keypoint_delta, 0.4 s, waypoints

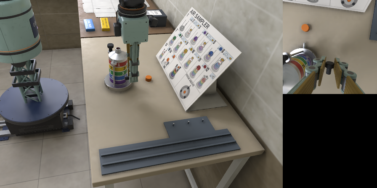R 0 507 684, 4 100 0, 22 -1 -97, 24. Base. Camera 632, 4 66 75, 100 -7 0

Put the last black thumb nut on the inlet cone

R437467483575475537586477562 B500500500
